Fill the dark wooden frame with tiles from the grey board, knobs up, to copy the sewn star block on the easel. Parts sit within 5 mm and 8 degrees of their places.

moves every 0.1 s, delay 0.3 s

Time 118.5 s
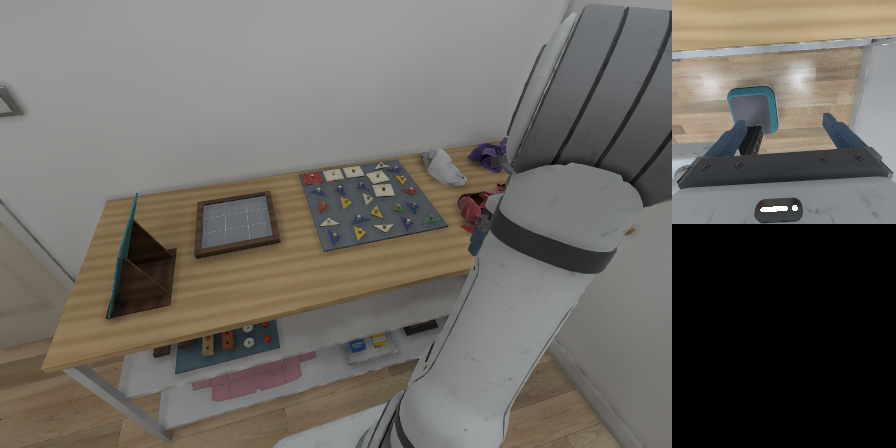C544 R585626362500600500596500529110e541523294

hold
B501500497
B502500489
B504500475
R501500500 B507500460
B509499445
B511499432
R501500499 B512499420
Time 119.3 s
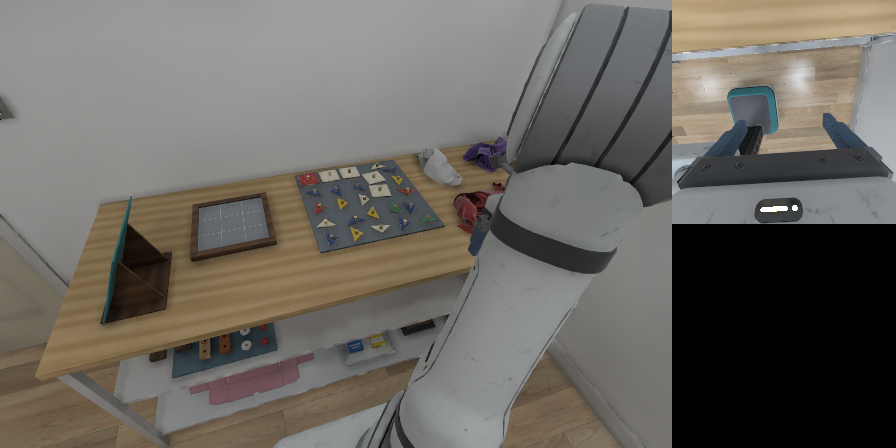C544 R585626363500600500596500529110e541523294

B514498410
B515497401
B516496394
B516496390
R500500499500501500500 B516495391
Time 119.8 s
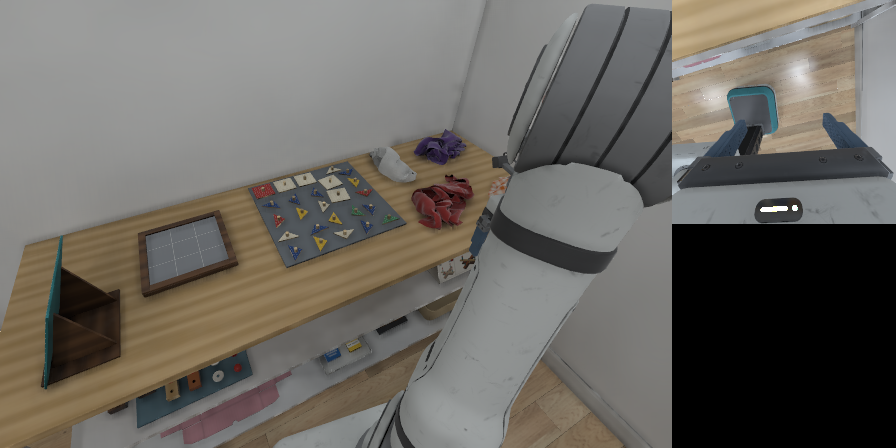C544 R585626362500600500596500529110e541523293

B516493393
B515493400
B512495411
B511492421
R501500501 B511489439
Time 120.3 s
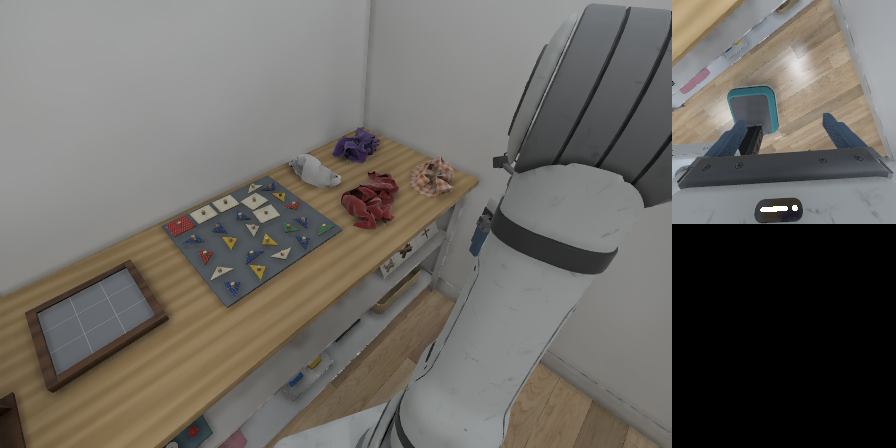C544 R585627362499600500596501528110e540523293

B508491452
R497498497 B506491460
R498499499500499500500 B505489474
B503489485
R499500501
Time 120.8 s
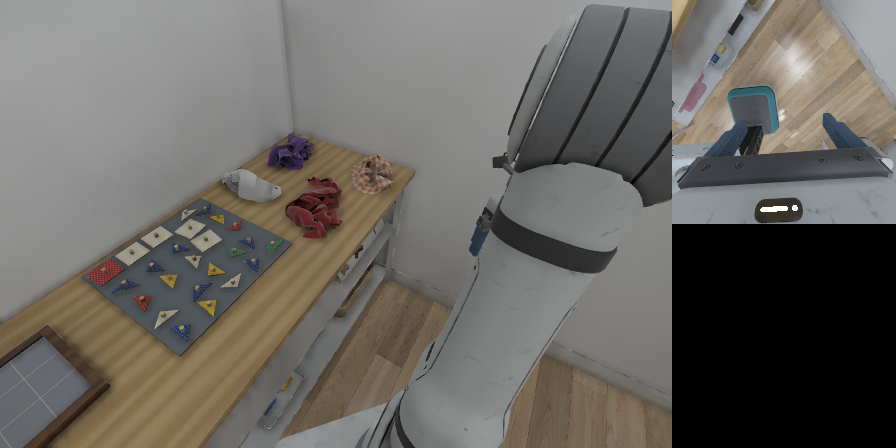C544 R585626362500600500596500528110e542523294

hold
hold
R500500500
hold
hold
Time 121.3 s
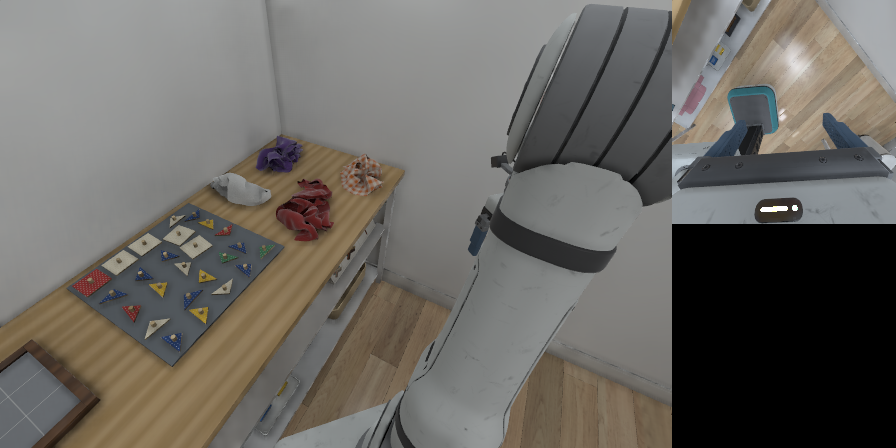C544 R585626363499600500596501529110e542523294

hold
hold
hold
B501500502
B504500510
B509500522
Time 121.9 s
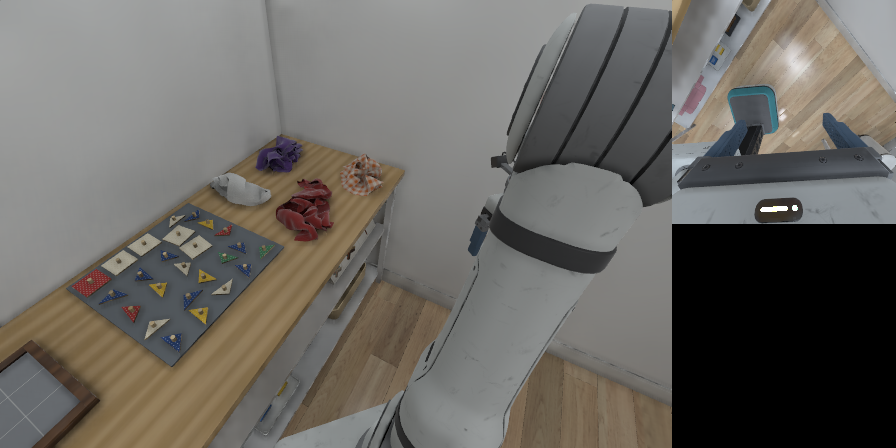C544 R584626362499600500596501529110e541523294

R499500501 B515501540
B520501559
R498500501 B524502575
B528503591
R499500501 B531504604
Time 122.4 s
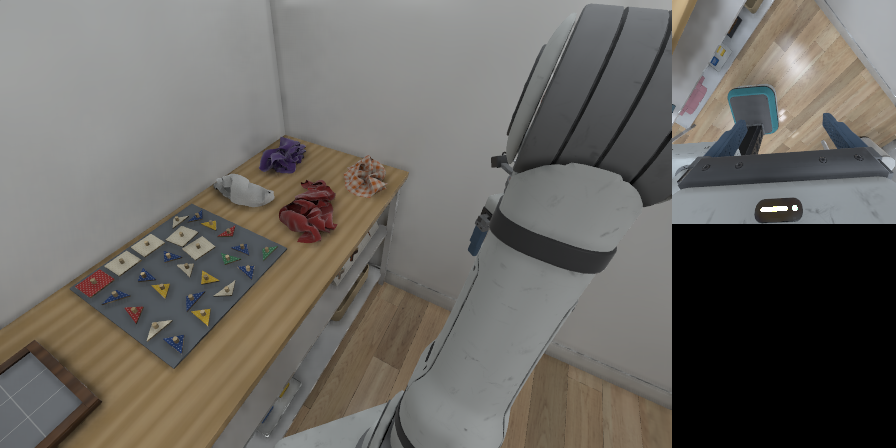C544 R584626362499600500596501529110e541523294

B533505613
R500500500500499500500 B535507619
R499500500 B537509620
B536509616
B532507610
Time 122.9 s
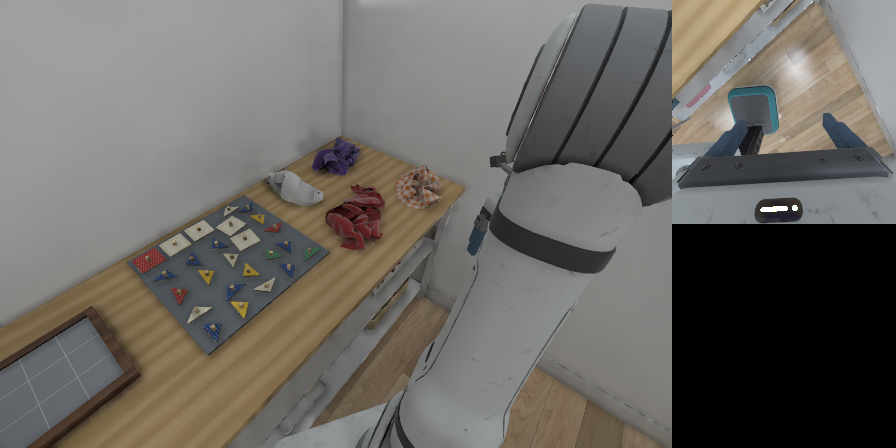C544 R584626363499600500596501529110e541523294

B533512594
B532514572
R497500501 B525509556
B521512541
R501500499500501500500 B516515521
